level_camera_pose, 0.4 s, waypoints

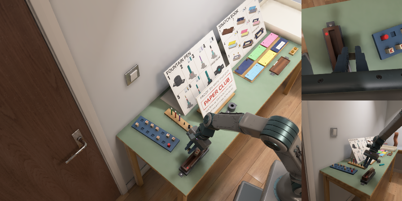R 97 1291 615, -46 87 -18, -59 -15 79, 13. Base. Camera 1389, -6 81 58, 100 7 0
R524823404454587482441485579013 B500500500

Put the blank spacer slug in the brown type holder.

R528823401457587476428483567000
